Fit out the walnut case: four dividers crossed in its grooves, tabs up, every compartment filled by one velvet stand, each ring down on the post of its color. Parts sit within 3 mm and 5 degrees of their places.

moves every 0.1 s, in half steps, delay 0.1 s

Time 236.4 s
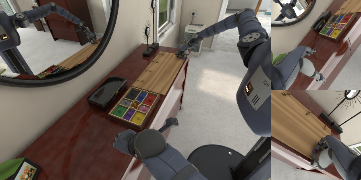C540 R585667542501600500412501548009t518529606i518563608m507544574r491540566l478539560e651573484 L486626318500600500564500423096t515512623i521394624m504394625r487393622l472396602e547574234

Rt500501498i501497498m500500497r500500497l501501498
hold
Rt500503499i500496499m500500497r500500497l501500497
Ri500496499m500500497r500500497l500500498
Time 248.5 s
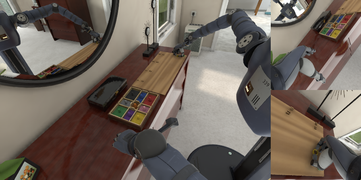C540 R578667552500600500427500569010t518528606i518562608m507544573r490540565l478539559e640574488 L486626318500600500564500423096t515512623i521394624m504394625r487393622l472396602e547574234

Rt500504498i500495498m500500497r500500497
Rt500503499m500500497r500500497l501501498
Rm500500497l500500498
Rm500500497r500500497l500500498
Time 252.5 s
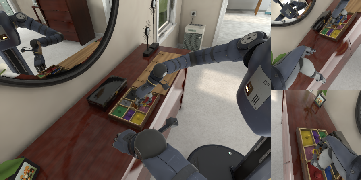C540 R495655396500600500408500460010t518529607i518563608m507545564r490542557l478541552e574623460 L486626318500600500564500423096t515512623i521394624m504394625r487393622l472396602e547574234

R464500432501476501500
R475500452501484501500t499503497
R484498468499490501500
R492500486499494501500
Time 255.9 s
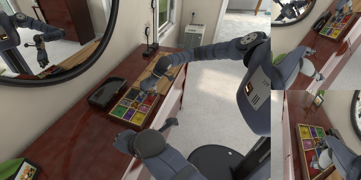C540 R507650414499600500405499469018t517524607i517570608m506543574r490540566l478539559e593617476 L486626318500600500564500423096t515512623i521394624m504394625r487393622l472396602e547574234

R556506595501522499500
R556504595501522499500
R558504594500520500500
R558506594500520500500
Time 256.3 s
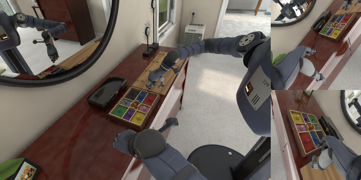C540 R520651435500600500401500485018t517524607i517570608m506543574r490540566l479539559e613607486 L486626318500600500564500423096t515512623i521394624m504394625r487393622l472396602e547574234

R558506597500522500500
R558504594499522499500
R558504594499520499500
R556506595500520500500
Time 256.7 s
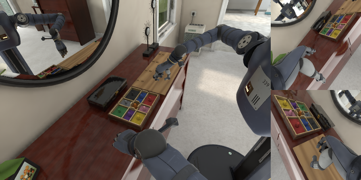C540 R532652456500600499400500501018t517524607i517570608m506543574r490540566l479539559e631586489 L486626318500600500564500423096t515512623i521394624m504394625r487393622l472396602e547574234

R558506597500522500500
R559504595500522500500e540414484
R558504594501520499500
R556504595500520500500
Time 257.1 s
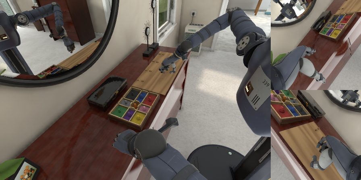C540 R545653476499600499401499517018t517524607i517570608m506543574r490540566l479539559e640567487 L486626318500600500564500423096t515512623i521394624m504394625r487393622l472396602e547574234

R558506597500522500500
R559506595500522500500
R558506594500520500500
R556504595500520500500
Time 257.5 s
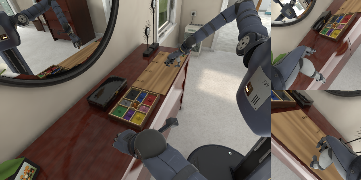C540 R557655497499600499405499532018t517524607i517570608m506543574r490540566l479539559e643556483 L486625318500600500564500423096t515512623i521394624m504394625r487393622l472396602e547574234

R556506592500522497500e483462491
R551504587501520499500e493484496
R546502578501516499500e524516499
R544502576500516500500
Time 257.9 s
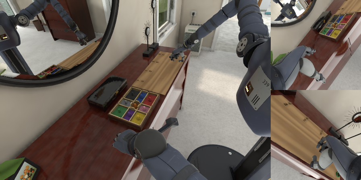C540 R569656516500600500411500546018t517524607i517570608m506543574r490540566l479539559e643553482 L486626318500600500564500423096t515512623i521394624m504394625r487393622l472396602e547574234

R551504584499518501500
R558506591500520500500
R558504594501522499500
R554504589501520499500
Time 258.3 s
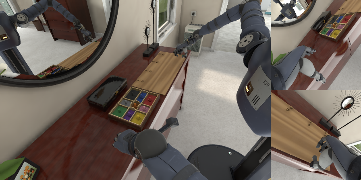C540 R580657535499600499418500558018t517524607i517570608m506543574r490540566l479539559e651562482 L486625318500600500564500423096t515512623i521394624m504394625r487393622l472396602e547574234

R550504579500518500500
R540504564500514500500
R528502545501510499500
R516500529501506499500
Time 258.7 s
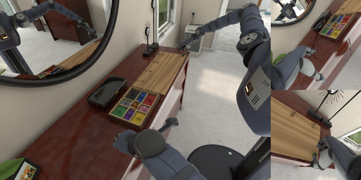C540 R590657550499600499426500567018t517524607i517570608m506543574r490540566l479539559e652569483 L486625318500600500564500423096t515512623i521394624m504394625r487393622l472396602e547574234

R508500512
R503500503
hold
hold
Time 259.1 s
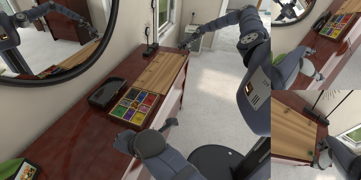C540 R591658553499600499427500569018t517524607i517570608m506543574r490540566l479539559e652569483 L486626318500600500564500423096t515512623i521394624m504394625r487393622l472396602e547574234

R499520499
R497542497501502499500
R496546498
R499536501
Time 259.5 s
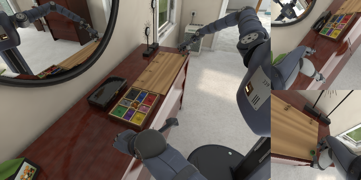C540 R591664553500600500428500569018t517524607i517570608m506543574r490540566l479539559e649572485 L486626318500600500564500423096t515512623i521394624m504394625r487393622l472396602e547574234

R501520501
hold
hold
Rt501505500i501496500
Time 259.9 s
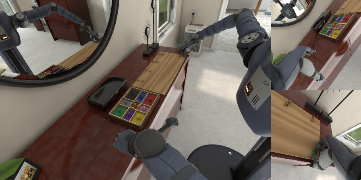C540 R591667553500600500428500569018t517524607i517570608m506543574r490540566l479539559e648573485 L486625318500600500564500423096t515512623i521394624m504394625r487393622l472396602e547574234

Ri501495500
Ri501495500
Rt500502500i500495500
Ri500495500
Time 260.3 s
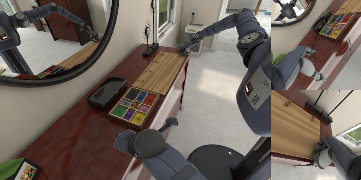C540 R591667553500600500428500569010t517529607i518564608m506543574r490540566l479539559e648573485 L486626318500600500564500423096t515512623i521394624m504394625r487393622l472396602e547574234

Ri500497500
Rt500500499i500498499m500500499r500500499
Rt500502498i500497498m500500497r500500497l500500498
Rm500500497l501500497
Rt501504498i501495498m500500497r500500497
Rm500500497r500500497l501501497
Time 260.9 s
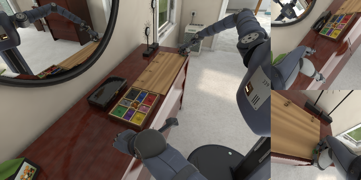C540 R591667553500600500428500569009t517529606i518562608m506543571r490540563l479539557e648573485 L486626318500600500564500423096t515512623i521394624m504394625r487393622l472396602e547574234

Rm500500497r500500497
Rm500500497r500500497l500500498
R500498500m500500497r500501497l500500498
R499486499
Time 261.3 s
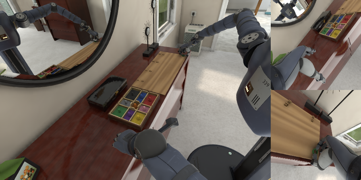C540 R591667553500600500428500569009t518529607i518563608m506544567r491540560l479540554e648573485 L486626318500600500564500423096t515512623i521394624m504394625r487393622l472396602e547574234

R497472497t499503499m500501498l500501499
R486458483500498500500r499501499l500501499
R471450467
R455454446500496500500
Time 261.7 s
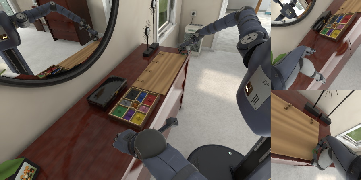C540 R589660550500600500427500569009t518529607i518562608m506544565r490542558l479541552e650567484 L486625318500600500564500423096t515512623i521394624m504394625r487393622l472396602e547574234

R443468430500494500500e478438494
R437484424500492500500
R437494427500494500500
R440498427499494501500
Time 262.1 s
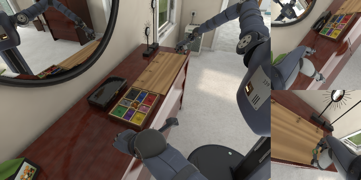C540 R577654536500600501424500565009t518529607i518562608m506545565r490542558l479541552e642554483 L486626318500600500564500423096t515512623i521394624m504394625r487393622l472396602e547574234

R443502427497494500500
R443502430499494501500
R439500426500494503500
R433500420499494501500
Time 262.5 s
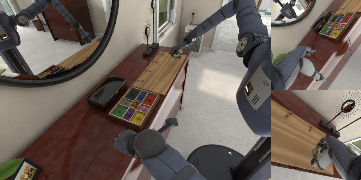C540 R564654521500600500421500562009t518529607i518562608m506545565r490542558l479541552e642556484 L486626318500600500564500423096t515512623i521394624m504394625r487393622l472396602e547574234

R428500414500494500500
R426502413500492500500
R426500413500492500500
R428500414500492500500
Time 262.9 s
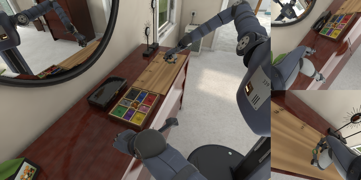C540 R548654502500600500418500558009t518529607i518562608m506545565r490542558l479541552e638568487 L486626318500600500564500423096t515512623i521394624m504394625r487393622l472396602e547574234

R426502413500490500500
R426502413500488500500
R428500411500486500500
R428500411500484500500
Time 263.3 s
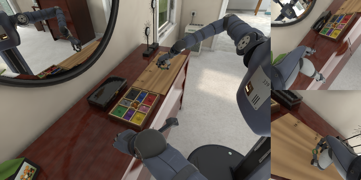C540 R533654483500600500414500551009t518529607i518562608m506545565r490542558l479541552e629589489 L486626318500600500564500423096t515512623i521394624m504394625r487393622l472396602e547574234

R426500413500480500500
R426500413500478500500
R426502413500478500500e419568475
R426502413500476500500
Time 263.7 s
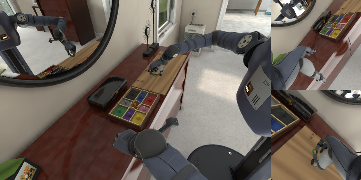C540 R517654464500600500407500538009t518529607i518562608m506545565r490542558l479541552e612608485 L486625318500600500564500423096t515512623i521394624m504394625r487393622l472396602e547574234

R428500411500472503500
R428500411500470503500
R428500414500472500500
R426500413500472500500
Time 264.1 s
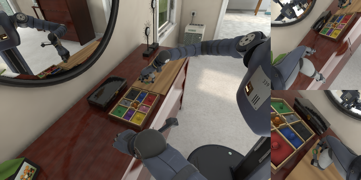C540 R501654445500600500402500518009t518529607i518562608m506545565r490542558l479541552e594617476 L486625318500600500564500423096t515512623i521394624m504394625r487393622l472396602e547574234

R426500413500470500500
R428500411499470501500
R429500413500470503500
R428500414500470503500e424496442
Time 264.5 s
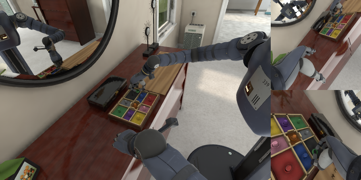C540 R485655426500600500400500496009t518529607i518562608m506545565r490542558l479541552e577620464 L486626318500600500564500423096t515512623i521394624m504394625r487393622l472396602e547574234

R428500414500472500500
R428498414500472500500
R435500421499474501500
R446500433500478503500
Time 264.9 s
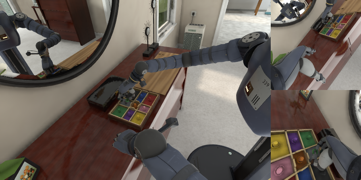C540 R469655407501600500404501474009t518529607i518562608m506545565r490542558l479541552e561618449 L486626318500600500564500423096t515512623i521394624m504394625r487393622l472396602e547574234

R461500452500484503500
R474500469499490501500
R486500485499494501500
hold
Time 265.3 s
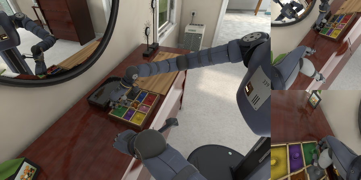C540 R461655398500600500407500463009t518529607i518562608m506545565r490542558l479541552e555616442 L486626318500600500564500423096t515512623i521394624m504394625r487393622l472396602e547574234

hold
hold
R501508501500502500500
R503514503
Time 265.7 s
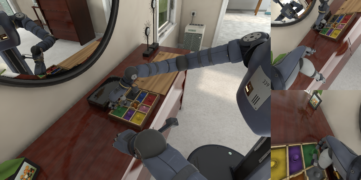C540 R461655398499600500407499463009t518529607i518562608m506545565r490542558l479541552e555616442 L486626318500600500564500423096t515512623i521394624m504394625r487393622l472396602e547574234

R501516501
R501516501
R500516500
R500516500
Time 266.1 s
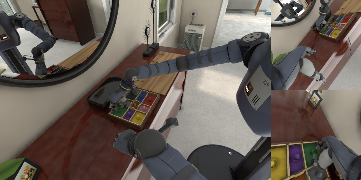C540 R461658398500600500407500463009t518529607i518562608m506545565r490542558l479541552e556618441 L486626318500600500564500423096t515512623i521394624m504394625r487393622l472396602e547574234

R500516500
R500514500
R500508500
hold
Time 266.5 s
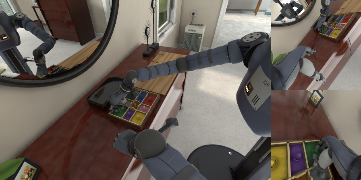C540 R461661398500600500407500463009t518529607i518562608m506545565r490542558l479541552e556619441 L486626318500600500564500423096t515512623i521394624m504394625r487393622l472396602e547574234

hold
hold
Rt500502499i501497499
R500498500t499500500i500499500
R500496500t500498500i500502500
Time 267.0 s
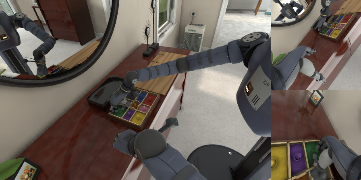C540 R461662398500600500407500463009t518529607i518562608m506545565r490542558l479541552e556619441 L486626318500600500564500423096t515512623i521394624m504394625r487393622l472396602e547574234

R500492500t500497500i499503500
R500482500t500494501i499507500m500500502r500500502l500500502
R501468501t500496499m500499505r500499504l501498503
R501446501m500499507l501497503
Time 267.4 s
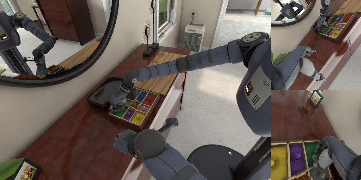C540 R461659398500600500407500463016t517525608i517567608m506544566r490542559l478541553e556617441 L486626318500600500564500423096t515512623i521394624m504394625r487393622l472396602e547574234

R504430504t500500499i500501499r500500504l501498503
R521424516501502499500m500500504r500501503l500500502e502468531
R539426532500504497500r500500502l500500502
R556444551499506499500r500500502
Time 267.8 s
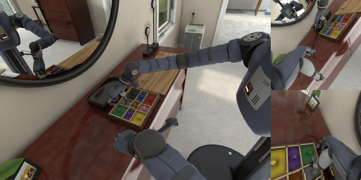C540 R464644400500600500407500464018t517524606i517569608m506543573r490541564l479538557e557612448 L486626318500600500564500423096t515512623i521394624m504394625r487393622l472396602e547574234

R570466563499506499500l500500501
R577488568499508499500r500500502l500501501
R578498569499508499500r500499501
R578502569499508499500l500501501
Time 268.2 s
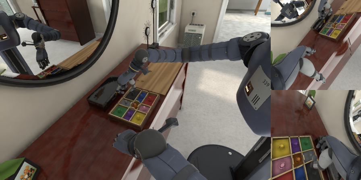C540 R479638414500600499405499470018t517524606i517569607m506543574r490541566l479539559e570613463 L486626318500600500564500423096t515512623i521394624m504394625r487393622l472396602e547574234

R578502569499508499500
R578502569499508499500
R577502568501508499500
R566500559501506499500
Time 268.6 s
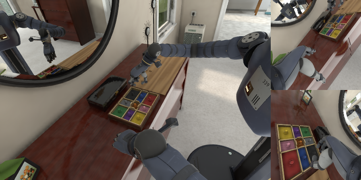C540 R496638429499600499403499476018t517524606i517569607m506543574r490540566l478539559e588612476 L486626318500600500564500423096t515512623i521394624m504394625r487393622l472396602e547574234

R554500548499504499500
R537500534499504499500
R526502522
R512500510
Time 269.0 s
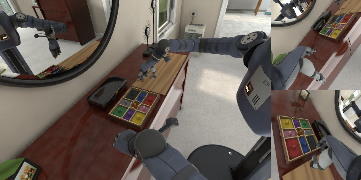C540 R506638438500600499402499479018t517524606i517569607m506543574r490540566l478539559e599609482 L486625318500600500564500423096t515512623i521394624m504394625r487393622l472396602e547574234

hold
R500500500
hold
hold
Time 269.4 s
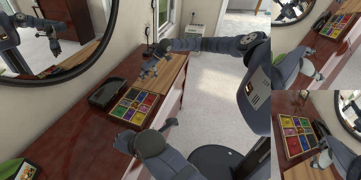C540 R507638439500600499402500479018t517524606i517569607m506543574r490540566l478539559e599609482 L486626318500600500564500423096t515512623i521394624m504394625r487393622l472396602e547574234

hold
hold
hold
hold
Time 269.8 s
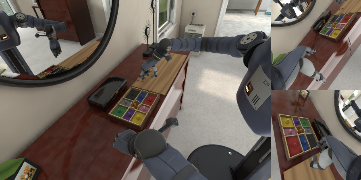C540 R507638439500600499402500479018t517524606i517569607m506543574r490540566l478539559e599609482 L486626318500600500564500423096t515512623i521394624m504394625r487393622l472396602e547574234

hold
hold
hold
hold
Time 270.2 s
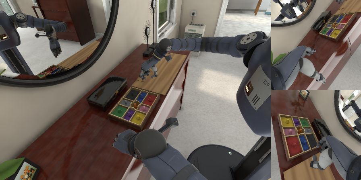C540 R507638439500600499402500479018t517524606i517569607m506543574r490540566l478539559e599609482 L486626318500600500564500423096t515512623i521394624m504394625r487393622l472396602e547574234

done
